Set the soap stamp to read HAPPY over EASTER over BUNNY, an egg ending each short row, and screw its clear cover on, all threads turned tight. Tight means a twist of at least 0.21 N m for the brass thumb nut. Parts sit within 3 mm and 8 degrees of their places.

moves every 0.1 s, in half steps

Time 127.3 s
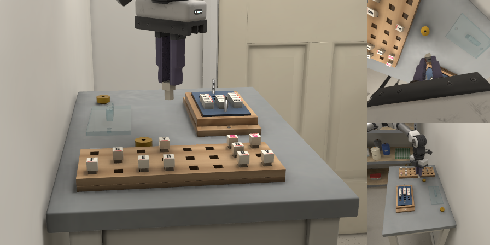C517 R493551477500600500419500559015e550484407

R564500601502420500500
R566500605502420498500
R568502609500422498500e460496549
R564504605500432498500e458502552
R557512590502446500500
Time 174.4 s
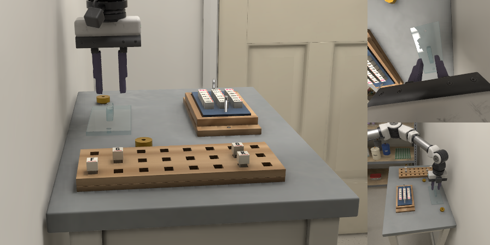C517 R463562498501600500401501489030e528492436

R496524500
hold
hold
hold
R502514504
R504528508500502500500
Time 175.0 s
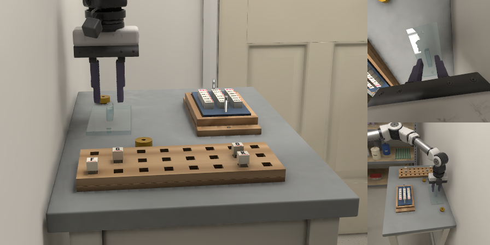C517 R462565498500600500401500489030e528494437

R504532508
R500524504500502500470
R500512500
hold
hold
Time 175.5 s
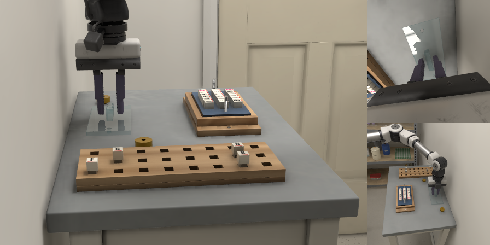C517 R463571499500600500400500491016e527497437

hold
hold
R500496500
R500470500
R504440500
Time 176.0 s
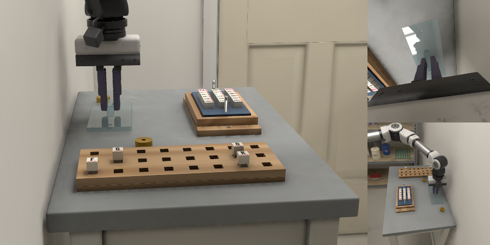C517 R463567499500600500400500491011e527496437

R530414503500498500500
R564408508
R600432514500498500500
R625464517
R639488519502498498500
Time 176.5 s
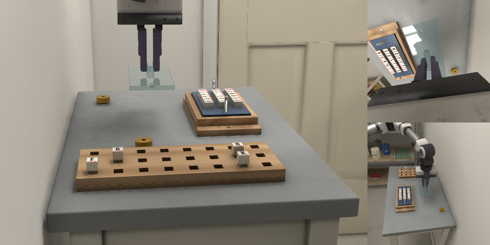C517 R485551502499600499401499489011e534483429

R641496519502498498500
R631500517
R614504514500498498500e515506473
R576514511e503526480
R542524508
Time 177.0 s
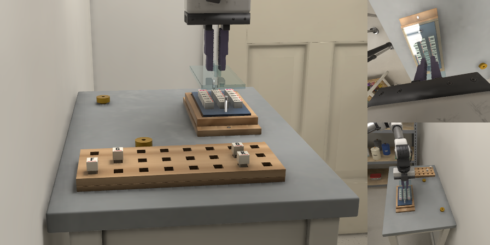C517 R512553505500600500401500488011e540481420

R518520503
hold
hold
hold
R498504502
R498508502
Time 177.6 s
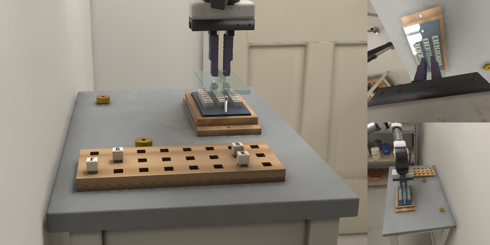C517 R513555505500600500401500488011e539482420

R500514502
R500520500
R500524500
R500522500
R500514500
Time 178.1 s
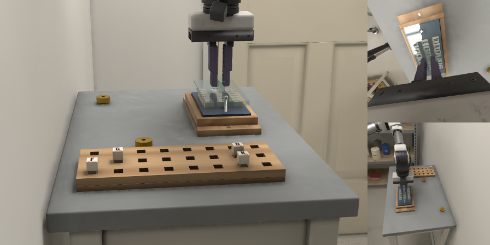C517 R513560506501600500401501488011e538485420

hold
R500504500
hold
R500504500500500500519
hold
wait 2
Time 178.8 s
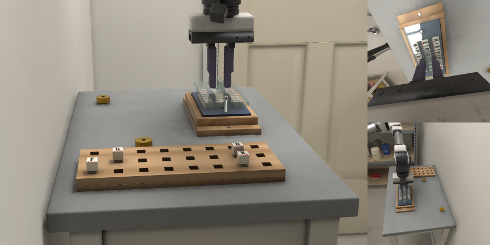C517 R513561506500600500401500488024e538485420

hold
hold
R500496500
R498472496500496500500
R492448490500486500512
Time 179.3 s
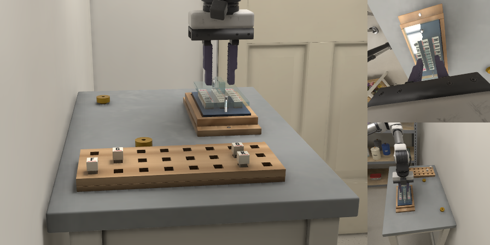C517 R512557505500600500401500486030e539484420

R473456467500454500500
R458482444500420500500
R450500436500400500500
R454500440500398500500
R460500446500398500500e517510475
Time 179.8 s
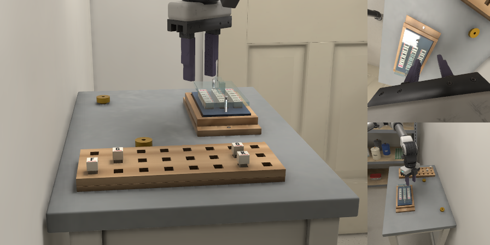C517 R502553492500600500436500423042e545478415

R462500449500398500500e515516475
R462502451500396500500e513506482
R462500453500396500500
R466500453500398500500
R464502453500398500500e510502488
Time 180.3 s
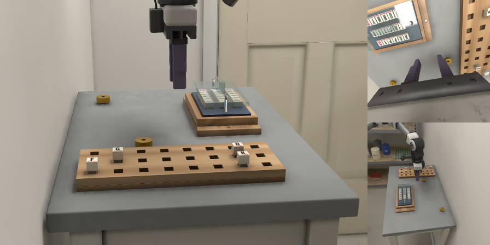C517 R493553480500600500522500402042e549479410

R464506453500398500500e507516486
R464510453500396500500e504514490
R464516451500396500500
R464524453500398500500
R468542457500398500500
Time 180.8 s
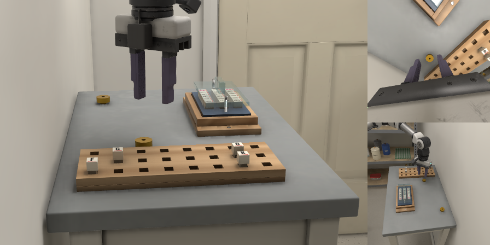C517 R484557467500600501590500457042e550481408

R473556465498404500500
R483558479498426500500
R492548492500452500500
R498528496500476500500
hold
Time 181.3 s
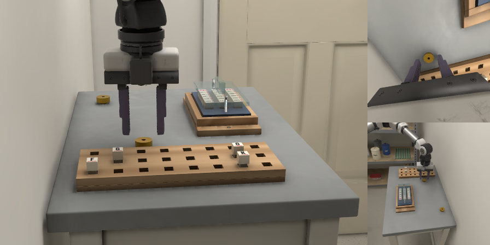C517 R481569463500600500600500505042e548484409

R500500500
hold
R500502500
R500514500
R500526500
R500530500
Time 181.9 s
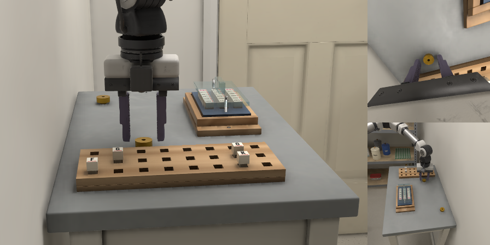C517 R481572463500600500600500504042e547485409

R500522500500500502460
R502512500500500502460
R502504500500500500460
hold
R498500500500500500467
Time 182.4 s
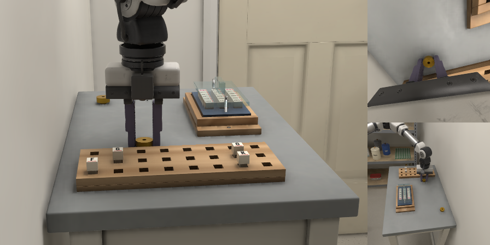C517 R481574463500600500600500504027e547487409

hold
R500496500
R500474500
R502446502
R518416513
R537406527e522466491
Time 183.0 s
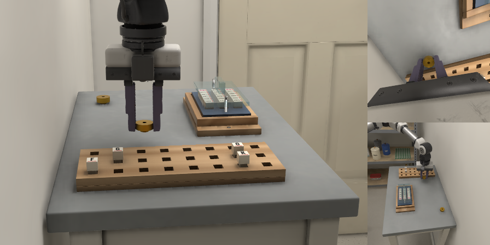C517 R482565464500600500600500504027e549481409

R566424549e523482485
R588456565
R601482576
R603494580e500502498
R595502572502500498500e492520498
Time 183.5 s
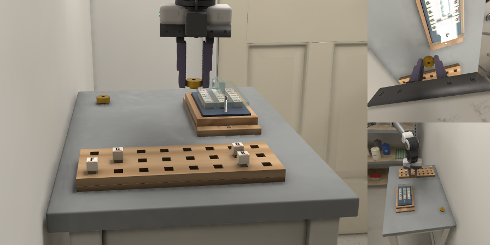C517 R501554478499600499600501504027e553476407

R580508559
R551518540
R525526521
R508522506
hold
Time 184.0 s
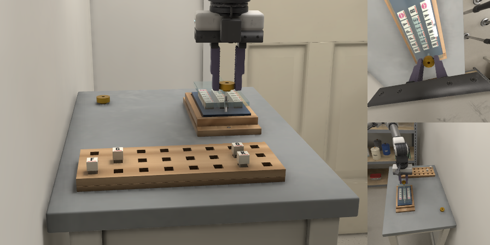C517 R515558489500600500600500504027e551479408

hold
hold
R500504500
R500508500
R500510500
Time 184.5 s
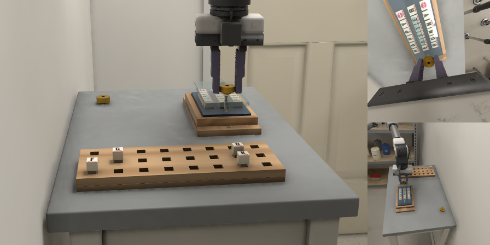C517 R515559489500600500600500504027e550479408

R500510500
R500510500
R500508500
hold
R502502500
hold
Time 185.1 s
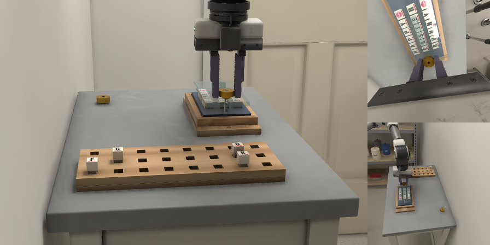C517 R515561489500600500600500504027e550480408

hold
R502502500500544500500
R502502500500590500500
R502502500500614502500
R502502500500618502500
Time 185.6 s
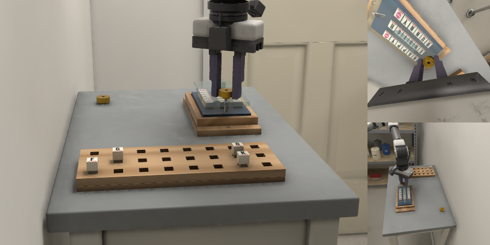C517 R515561489500600500585500448027e550483408

R502500500500618502500e498528492
R502500500500618500500
R502500500500618500500
R502500500500618500500
R502500500500618500500
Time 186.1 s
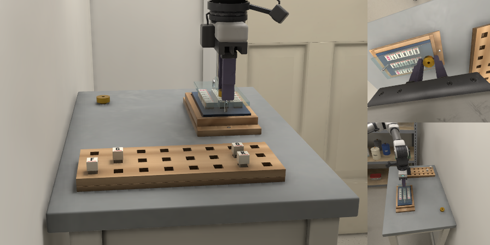C517 R515561489500600500499500400027e549488406

R502500498500618500500
R502500498500618502500e500524494
R502500498500618502500
R502500498500618500500
R502500498498616500500
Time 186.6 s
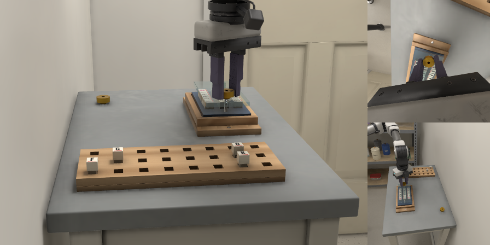C517 R515561489500600500414500449027e549493405

R502500498498616500500
R502500498498618500500
R502500498498618500500e498520498
R502500498498618500500
R502500498500618502500
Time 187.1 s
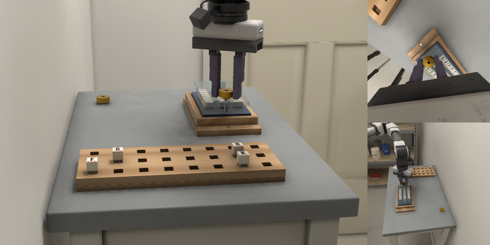C517 R515561489500600500411500546027e548497405

R502500498500618502500
R502500498500618500500
R502500498498618500500
R502500498498618500500
R502500498500618500500
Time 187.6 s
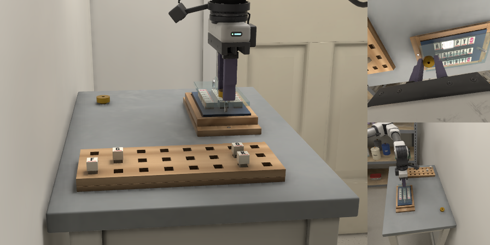C517 R515561489500600500494500600027e548500405

R502500498500618500500e500514500
R502500498498618502500
R502500498500618502500
R502500498500610500510
R502500498498574500507
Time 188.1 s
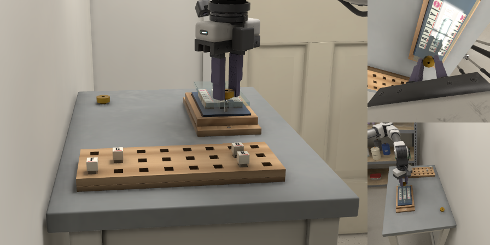C517 R515561489500600500579500561027e548502404

R502500500498534500500
hold
hold
hold
hold
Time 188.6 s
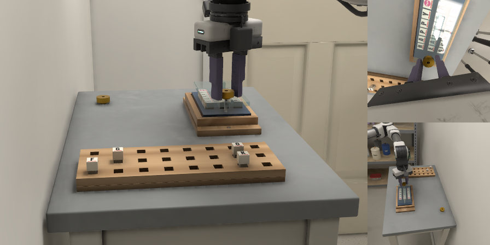C517 R515561489500600500584500555034e548502405

hold
hold
hold
R500500498500454500500
R500500498500410500500e502500496
R500500500502386500500
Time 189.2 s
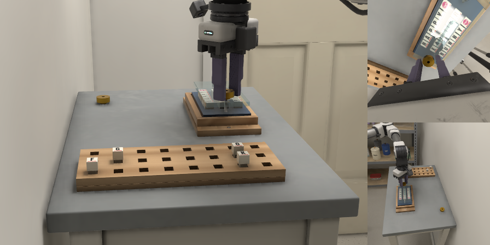C517 R515561489500600500556500583034e548502405

R500500500502384500500
R500500500500384498500
R500500500500384498500
R498500500500384500500
R500500500500384500500
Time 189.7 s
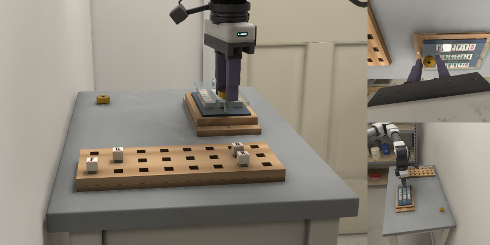C517 R515561489500600500458500591034e548499405

R500498500502384500500
R500500500502384500500
R500500500500384500500
R500500500500384498500
R500500500502384498500
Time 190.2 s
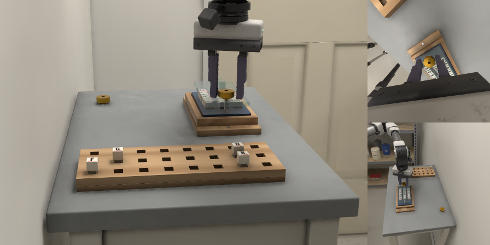C517 R515561489500600500401500512034e548496405

R500500500502384500500e502494500
R500500500500384500500
R500500500500384500500
R498500500500384500500
R500500500500384500500
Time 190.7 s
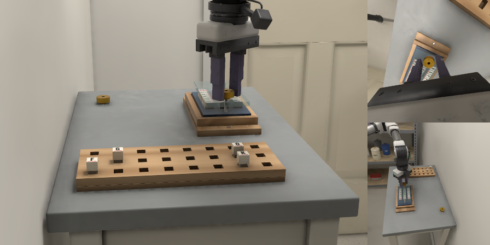C517 R515561489500600500438500422034e549493405

R500500500502384500500
R500500500502384500500
R500500500500384498500
R500500500500384498500
R500498500500384500500
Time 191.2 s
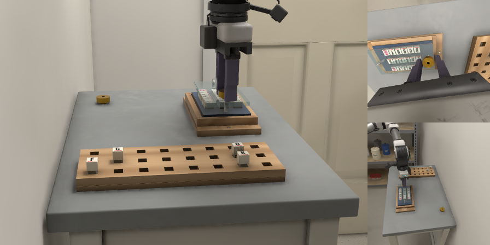C517 R515561489500600500535500406034e549488406

R500498500500384500500
R500500500500384500500
R500502500502384500466e502486504
R500500500502384500500
R500500500500392500500
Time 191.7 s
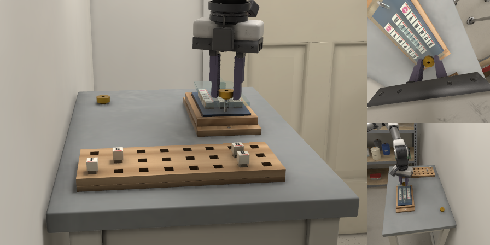C517 R515561489500600500598501480027e550483407

R500500500500430498500
R500500500500478500500
R500500500500540500500
R500500500500588500500
R500500500500612500500
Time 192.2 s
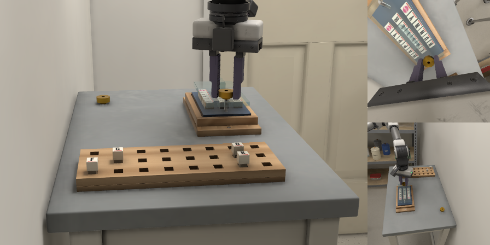C517 R515561489500600500593500462026e550483408

R500500500500616500500
R502500500500616502500e498528494
R502500500500616502500
R502500500500618500500
R502500498498618500500
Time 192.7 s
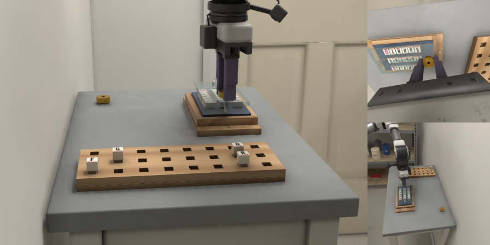C517 R515561489500600500516500401026e549488406

R500500498498616500500
R500500498500616502500
R500500498500616502500
R500500498498616502500e498522496
R500500498498616500500
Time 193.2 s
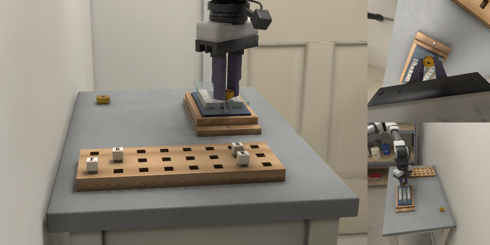C517 R515561489500600500424500435025e549493405

R500500498498616500500
R500500498498618502500
R500500498498618502500
R500500498498616502500
R500500498500616502500
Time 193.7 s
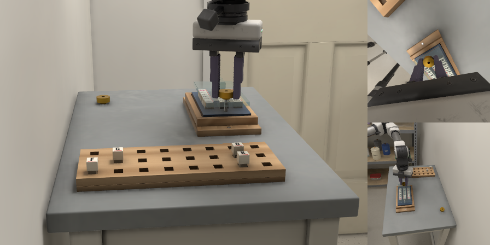C517 R515561489500600500405500531025e548497405

R500500498500616502500e500518498
R500500498500616502500
R500500498500616502500
R500500498500618502500
R500500498500618502500
